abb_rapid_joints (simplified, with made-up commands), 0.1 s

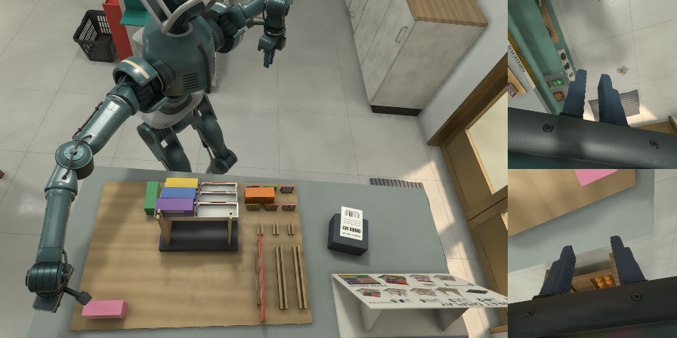R joints 104 77 -119 30 -90 89 -76, 279 -788 115, -22 -13 -97, 48 -88 0, 43. L joints 133 49 -94 122 -51 99 -100, 300 169 321, -1 -1 -100, -8 100 -1, 16. Torso joints 428. Base. Camera 757 -683 1086, -25 48 -84, 81 58 9
T_ROB_R: MoveAbsJ [104.0,76.6,-118.5,30.2,-90.0,88.7,-75.8], v10, fine, tool0;
T_ROB_R: g_MoveTo 43.3;
T_ROB_L: MoveAbsJ [132.5,49.3,-93.5,122.2,-50.6,98.7,-99.9], v10, fine, tool0;
T_ROB_L: g_MoveTo 15.7;
Set_torso [427.6];
Set_base [0.0,0.0,0.0];

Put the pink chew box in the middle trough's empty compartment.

T_ROB_R: MoveAbsJ [103.9,76.6,-118.5,30.1,-90.0,88.6,-75.9], v400, fine, tool0;
T_ROB_L: MoveAbsJ [132.5,49.2,-93.6,122.1,-50.6,98.8,-99.9], v200, fine, tool0;
Set_base [-4.6,-4.4,5.1];
